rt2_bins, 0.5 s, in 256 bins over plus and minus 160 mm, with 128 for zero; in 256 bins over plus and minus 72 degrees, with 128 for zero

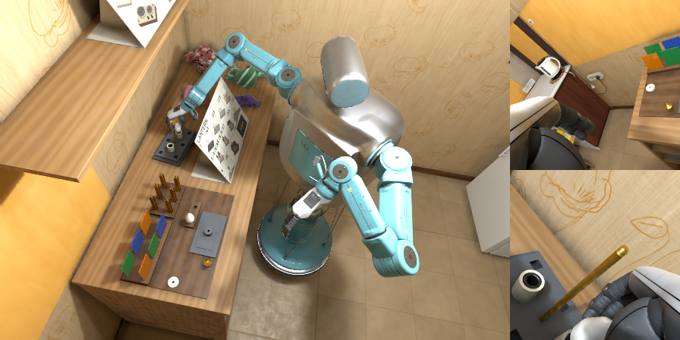R 358 -624 92, 0 0 -100, 77 -64 0, 27, tips 15 26 124, 24 67 125, 7 68 125. L 376 171 387, 0 0 -100, -100 0 0, 96, tips 15 12 123, 21 -106 124, 4 -106 125. Base. Camera 807 391 1271, -41 -41 -82, -77 63 7

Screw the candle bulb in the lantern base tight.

0 128 127 128 128 128 33 223 128 128 128 128 128 128 128 128 128 128 128 128 128 128 128 0 128 128 128 128 128 128 128 128 128 128 128 128
